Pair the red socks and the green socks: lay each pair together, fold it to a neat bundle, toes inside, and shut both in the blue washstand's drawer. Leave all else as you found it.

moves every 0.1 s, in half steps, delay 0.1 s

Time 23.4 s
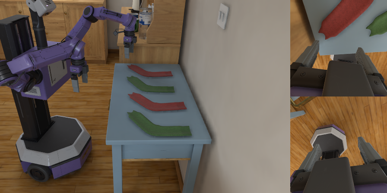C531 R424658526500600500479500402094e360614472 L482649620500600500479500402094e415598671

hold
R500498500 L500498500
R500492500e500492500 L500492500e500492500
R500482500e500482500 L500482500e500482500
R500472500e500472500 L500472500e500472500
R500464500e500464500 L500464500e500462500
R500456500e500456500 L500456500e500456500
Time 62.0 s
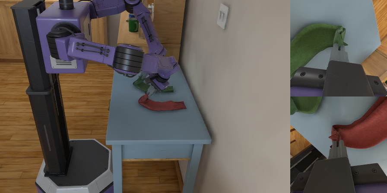C531 R515661514459585534566553447004e491582435 L506661562464584540444446563003e489569596

R521542486522494529500 L521542478526492522500
R511540491520494525500 L513538487521494519500
R504526498511496515500 L506526496515496511500
hold
hold
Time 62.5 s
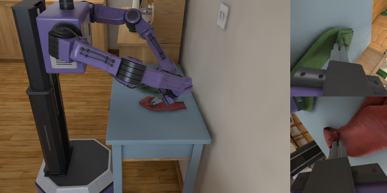C531 R519669511442569543556572459003e493592441 L510669558450570551452428550003e489583579

hold
hold
hold
hold
R500500500500500500521 L500500500500500500521
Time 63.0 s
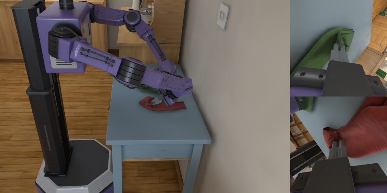C531 R519669511442570543556572459003e493592441 L510669558450570552451428550003e489583579

hold
hold
hold
hold
hold
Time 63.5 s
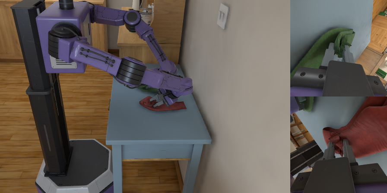C531 R519669511442570543556572459024e493592441 L510669558450570552451428550024e489583579

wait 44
R504496498 L504496498
R517486489 L515486487
R533476482500498498500 L527476478498498498500
R541474483500492494500 L536474477498492494500
R541480489497484486500 L539480483495484488500
R540486497495476480500 L539488491493476480500
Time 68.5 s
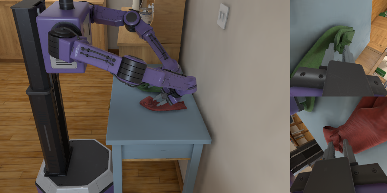C531 R525665508443571541559570460024e494590443 L515665554450571549448430549024e488583575

R538494503494470474500 L540494495490470475500
R540498505492468472500 L540498499488468473500
R541500507492468471500e513492537 L540500501488468473500e509482543
R543500507492468471500e511494535 L542500501488468473500
R543500509494466470500 L544500501488466473500
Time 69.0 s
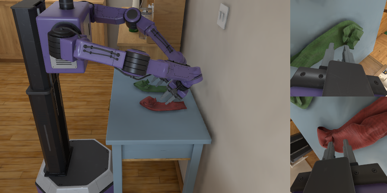C531 R534664509451584524579555474024e497587452 L524664554455584532426445539024e490579583

R545498509494466472500 L544500501488466473500
R545498509494468472500 L544498503488468473500
R543498509492468471500 L544498503488468473500
R543498509494468470500 L544498503488468473500
R545498511494468470500 L544498503488466473500
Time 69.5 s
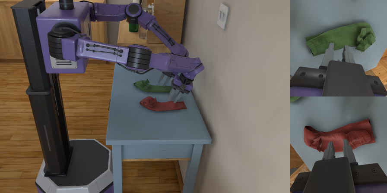C531 R544664510466594508594534494024e499585459 L534664554468594514408466521024e490575591

R545498509494468472500 L544498503488468475500
R541498509494470474500 L542498503490470477500
R535498508494474478500 L534498502493476480500
L520498501495484486500
R508500501497494492500
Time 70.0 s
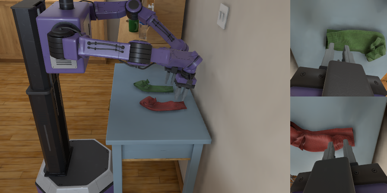C531 R553664513484599498597516516024e499583464 L543664555485599501401485501024e490571596

R502500500
hold
hold
R504518498500500500531e498522502 L500518498500500500531
R508536495500498500500e499532512 L500536496
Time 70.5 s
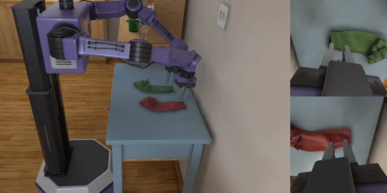C531 R554664513487599497598514517026e499584464 L544664555486599500401486499036e490571596

R510546495 L500546496
R508542497500498500500 L500542498
R504534500 L500534500
R500528500 L498526498
L500516498
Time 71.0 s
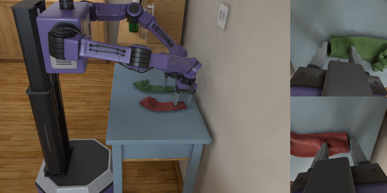C531 R555673512486599497597514518055e499590468 L544673554486599500401486499055e490577594

hold
R500508500
hold
hold
R500510500500500502460 L500508500500500502460
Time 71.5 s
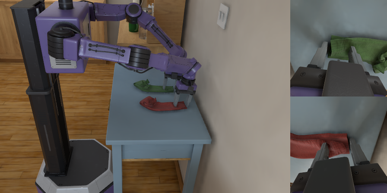C531 R555673512487599497598513518055e499590467 L544673554487599500401487499055e490577593

R500510500500500502460 L500510500500500502460
R500512500500500502460 L500512500500502504460
R498510500500500502490 L496508500500502502490
R500512500500500502494 L500508500500500502494
R500506500500500500495 L502504500500500500495
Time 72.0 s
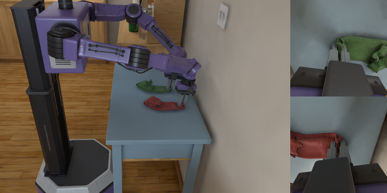C531 R555673512487599498597513518007e499591468 L544673554486599500401486499007e490578593

R498486498501506492500 L500486500499506492500
R492464499503512484500 L494464500499512482500
R482442495502518474500 L482442501498518472500e485408549
R466432494504522468500e490426411 L466432500498522468500e476396552
R451434491502524466500e482426411 L450434500496524466500e467394548
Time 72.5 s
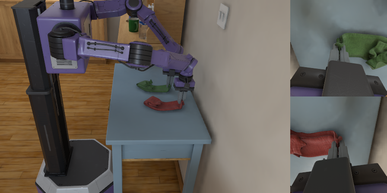C531 R553665511501600500600499508007e498580455 L541665554501600500400501509006e488564600

R441442490502524466500e477430423 L440442498496524466500e461396539
R431454489502524466500e473434436 L432454499494524466500
R423464489500524468500e475440452 L424464499494524466500
R419474494498524468500e480448473 L420474506492524469500
R420484502496524468500e490456499 L421484516492524469500e452424495
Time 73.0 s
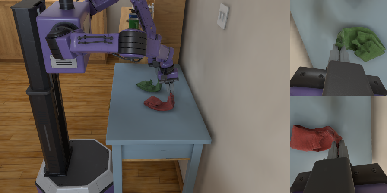C531 R537655509528596497596472490007e493565441 L526655554528596493408529526006e478541605

R427496513494524468500e502466528 L426498527490526471500e465470547
R434504527494524468500e514474557 L434508537488526473500e478522608
R440516534492524469500e522484585 L445518538486524471500
R444524534492524467500e523494605 L453524537484524469500
R450534528490526467500e522508619 L458532531482524467500
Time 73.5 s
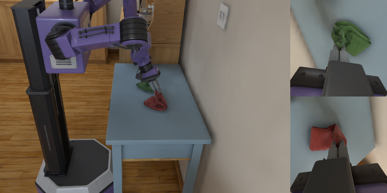C531 R522656514550585485582448476007e496560454 L511657562545586477423551538006e471546627

R459540519488526467500 L466536522482526467500e445632634
R473538512488524473500 L475536512482522471500e434636615
R485532509490518479500 L484530503486518479500e423638596
R492526505493514482500 L492524499487514483500
R494520500495510488500 L499518508493510486500e402622561
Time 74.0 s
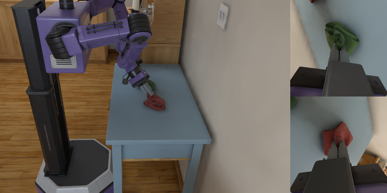C531 R516664517562572469565430469007e498565477 L505664564556572459441569541006e456576653

R496512500 L501512512e432574535
R498504500500502498500
R500500500
hold
hold
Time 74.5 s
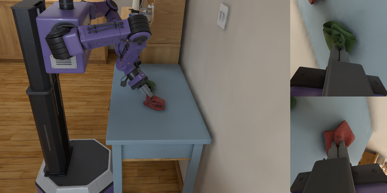C531 R516665517564570467562428468007e497566481 L506665566557570457444572541006e448585657

hold
hold
hold
hold
hold
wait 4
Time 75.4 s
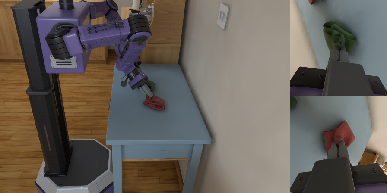C531 R516665517564570467562428468007e497566480 L506665566557570457444572541006e448585657

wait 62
R500500500500500500517 L500500500500500500518
hold
hold
hold
hold
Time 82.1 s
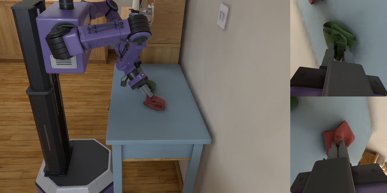C531 R516665517564570467562428468007e497566480 L506665566557570457444572541024e448585657

hold
hold
hold
R492494503 L494492504
R481484509 L483480513
R467476518500498500500 L477470518500496500500
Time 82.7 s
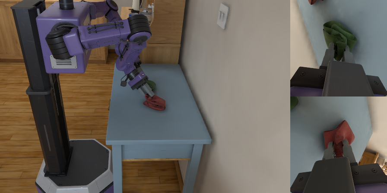C531 R515665517564570467562428468024e497565481 L505665566557570457444572542024e446584658

R460472525500494504500 L481470513500490504500
R458478529503486508500e498486498 L488476505499482510500
R462486533503476514500 L494484500497474516500
R464494533503470518500 L500488498497468520500
R464496535503468520500 L502490498498464522500
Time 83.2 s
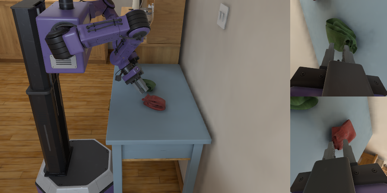C531 R506660524563574474569432474024e496562481 L502659568557573463435568533024e444582659

R463496537503468520500 L502492498498462522500
R463496537503468520500e506510473 L502492496497462520500
R463496537503466520500e506514472 L504490494497464520500
R462498535503466520500 L504490494497464520500
R460498535503468520500 L504490494498464522500
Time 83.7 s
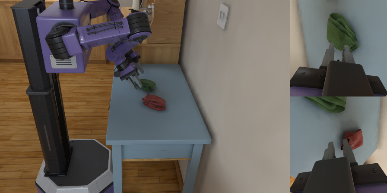C531 R498659532554583492583445493024e498564475 L502657567553582477418556510024e454580654

R461496537503468520500 L504490494496464522500
R462496535503470520500 L503490492496464522500
R468498530503472518500 L503490492497464520500
R475498520503480512500e503514488 L503492492499470516500
Le517498487
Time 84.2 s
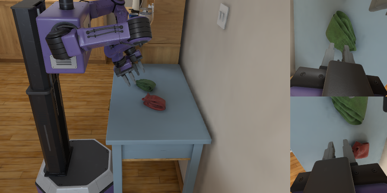C531 R490659540542591505590458512024e498566472 L503655566543589489410541484024e463576648

hold
R498502502
hold
R500500500
B497500499
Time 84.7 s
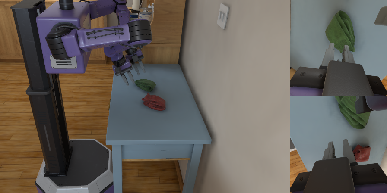C531 R488659541541591507590459514024e498567472 L503655566541591491410539479024e463576648

B486500495
B471500490
R492498501500500500500 B456501485
R490496499 B446501482
B441501481
